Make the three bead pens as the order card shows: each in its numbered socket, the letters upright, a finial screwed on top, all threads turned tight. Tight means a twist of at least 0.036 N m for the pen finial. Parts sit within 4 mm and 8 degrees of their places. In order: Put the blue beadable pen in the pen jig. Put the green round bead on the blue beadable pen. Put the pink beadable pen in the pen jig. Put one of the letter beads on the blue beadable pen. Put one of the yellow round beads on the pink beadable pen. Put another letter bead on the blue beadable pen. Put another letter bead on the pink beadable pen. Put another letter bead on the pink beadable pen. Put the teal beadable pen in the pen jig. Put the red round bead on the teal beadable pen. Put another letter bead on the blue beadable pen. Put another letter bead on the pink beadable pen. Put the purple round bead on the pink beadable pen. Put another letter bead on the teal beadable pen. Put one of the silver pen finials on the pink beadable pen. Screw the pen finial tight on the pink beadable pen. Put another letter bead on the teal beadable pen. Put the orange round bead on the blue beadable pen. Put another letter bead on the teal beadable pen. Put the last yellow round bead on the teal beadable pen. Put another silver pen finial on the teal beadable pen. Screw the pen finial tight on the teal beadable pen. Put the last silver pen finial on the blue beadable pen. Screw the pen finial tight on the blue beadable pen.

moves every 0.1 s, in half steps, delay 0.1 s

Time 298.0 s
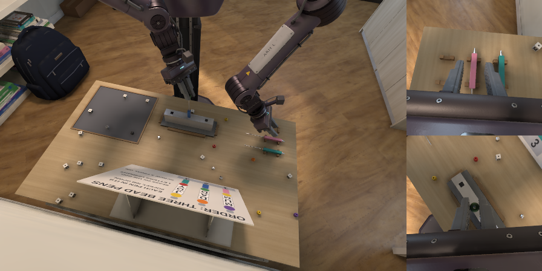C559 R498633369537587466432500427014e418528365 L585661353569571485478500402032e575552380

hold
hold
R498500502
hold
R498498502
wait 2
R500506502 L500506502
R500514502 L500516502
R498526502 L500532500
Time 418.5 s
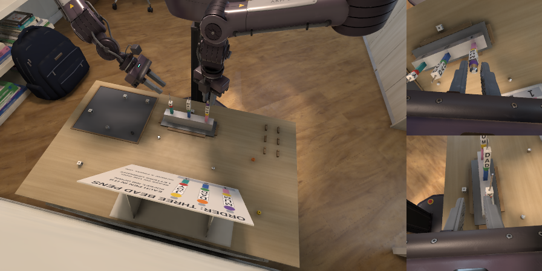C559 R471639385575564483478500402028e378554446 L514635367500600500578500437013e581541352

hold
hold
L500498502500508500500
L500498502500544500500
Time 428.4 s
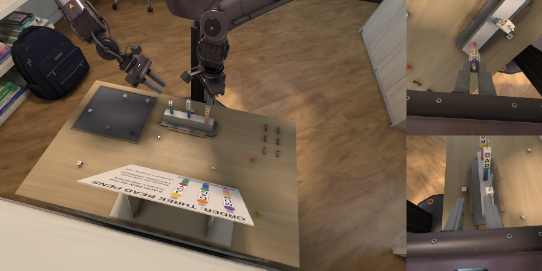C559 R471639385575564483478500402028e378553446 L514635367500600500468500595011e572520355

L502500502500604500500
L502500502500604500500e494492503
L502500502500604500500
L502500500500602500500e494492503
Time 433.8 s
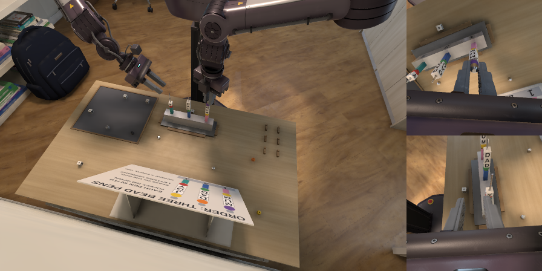C559 R471639385575564483478500402028e378554446 L514635367500600500578500437012e580537352

L502500500500500500495
L502500502500508500500
L502500502500544500500
L502500502500584502500e496486501
L502500502500600502500
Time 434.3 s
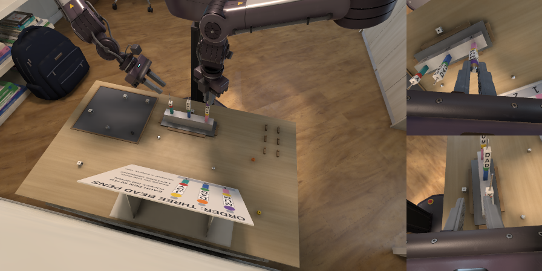C559 R471639385575564483478500402028e378554446 L514635367501600500568500427011e580537352

L502500502500602500500
L502500502500604500500e490480503
L502500502500604500500
L502500502500604500500
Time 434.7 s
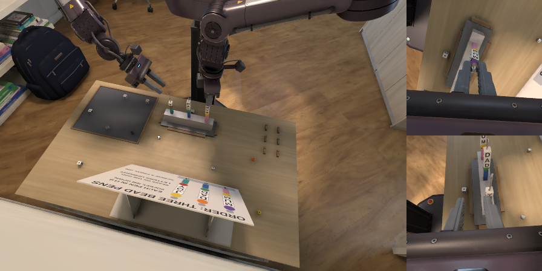C559 R471639385575564483478500402028e378553446 L514635367500600500497500400011e578533352

L502500502500604500500e490482501
L502500502500604500500
L502500502500604502500e491478505
L502500502500602502500
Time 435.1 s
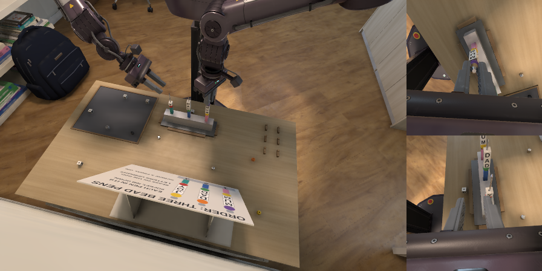C559 R471639385575564483478500402028e378553446 L514635367500600500426500433011e576529353

L502500502500604500500
L502500502500604500500
L502500500500604500500e487476506
L502500502500604500500
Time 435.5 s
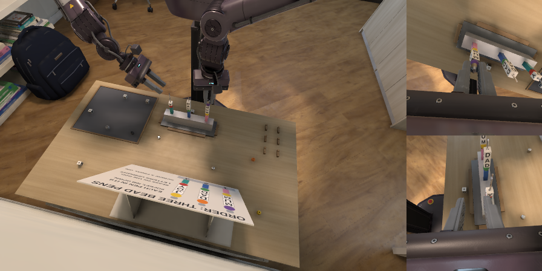C559 R471639385575564483478500402028e378553446 L514635367500600500400500505011e575525354

L502500502500604500500
L502500502500604502500
L502500502500604502500e487476508
L502500502500604500500
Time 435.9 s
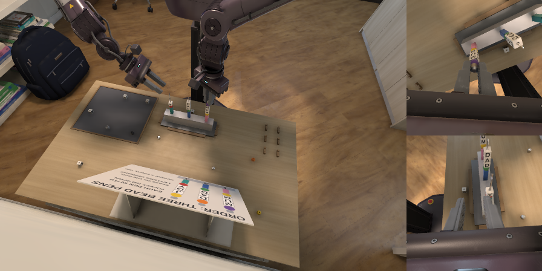C559 R471639385575564483478500402028e378553446 L514635367500600500434500575011e572520355

L502498502500604500500
L502498500500604500500e498498500
L502498500500604500500
L502500502500604500500e496496501
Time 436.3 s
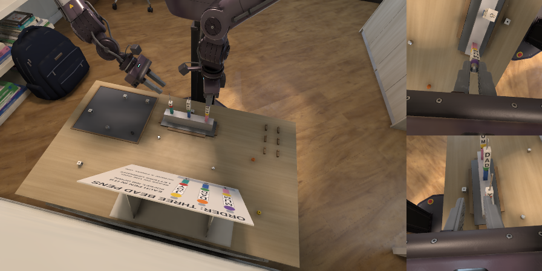C559 R471639385575564483478500402028e378553446 L514635367500600500508500600012e569516356

L502500502500604500500e502504498
L502500502500604500500
L502500500502604500500
L502498502500604500500
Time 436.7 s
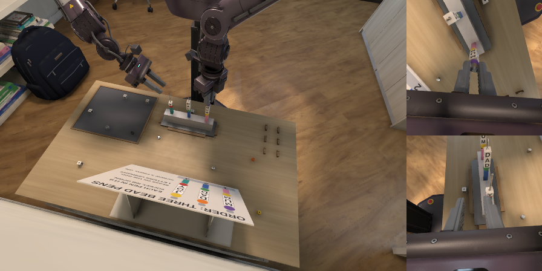C559 R471639385575564483478500402028e378553446 L514635367500600500576500564012e569515356

L502498502500596502500
L502498502500560500500
hold
L502498502500504500500
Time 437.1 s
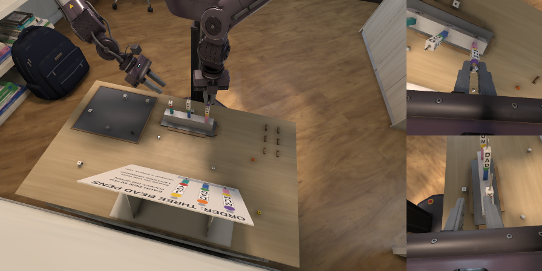C559 R471639385575564483478500402028e378553446 L514635367500600500600500505011e566512358

hold
hold
L502498502500492500500
L502498502500486500517
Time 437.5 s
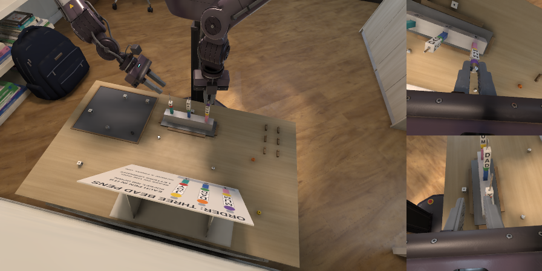C559 R471639385575564483478500402028e378553446 L514635367500600500600500504011e566512358

L502500500500490500500
hold
hold
L502498502
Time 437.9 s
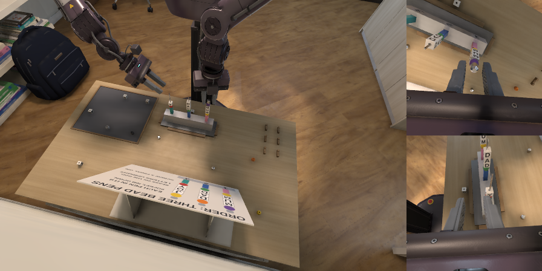C559 R471639385575564483478500402028e378553446 L514635366500600500599500511028e566512358

hold
hold
hold
hold
R507500509499494504500 L502490500500498500500
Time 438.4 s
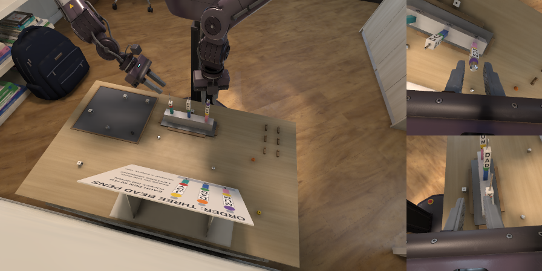C559 R471639385575564483478500402028e378553446 L514635366500600500599500510028e566512358

R512500517499486510500 L504482497500496502500
R522500529498476516500 L510476485503488504500
R530502542497466523500 L518476467506476503500
R537504552498456531500 L527480446511462505500e571524501
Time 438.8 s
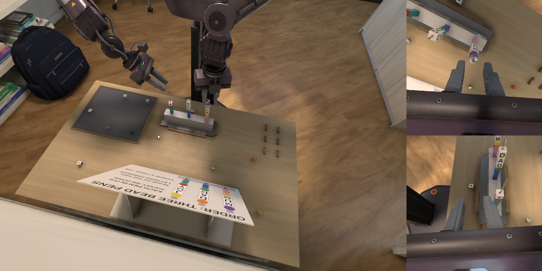C559 R474639390571570492492497400028e378553442 L515631364499600502598501517028e570511359

R540506557497448535500 L533486429513452506500e592552496
R537508552495448535500 L540494418515446508500e589564498
R534512542495448535500 L543502416515442508500e573558502
R534520526490448534500 L543510426515440510500e563558506
